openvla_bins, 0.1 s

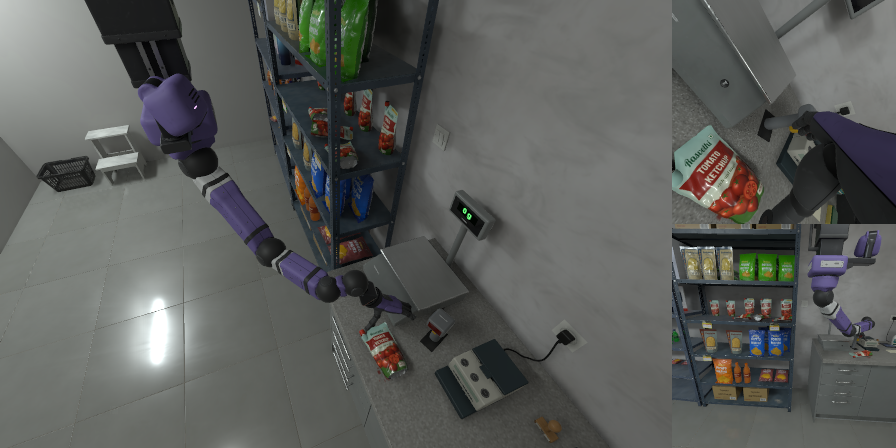R 173 325 958, 8 91 41, 93 -22 29, 93, tips 15 -28 112, 21 121 107, 4 122 111, -13 123 108, -30 118 85. Base. Camera 1101, 0 -70 -71

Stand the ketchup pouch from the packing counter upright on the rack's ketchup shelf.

128 134 134 128 128 128 255 128 128 128 128 128 128 128 128 128 128 128 128 128 128 128 128 128 128
